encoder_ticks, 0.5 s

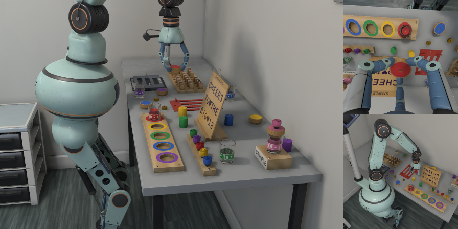R joints 37 8 130 7 36 -106, 271 -211 225, 1 0 -100, 46 89 0, 40, tips 0 -22 144, 18 13 144, -35 17 147. Torso joints 290. Base. Camera 41 -1601 594, 15 92 -37, 99 -16 1
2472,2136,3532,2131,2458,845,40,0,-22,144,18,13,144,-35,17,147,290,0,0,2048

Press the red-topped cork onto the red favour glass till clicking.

2509,2239,3673,2237,2226,726,25,-2,-6,137,-6,9,132,8,-4,123,290,0,0,2048
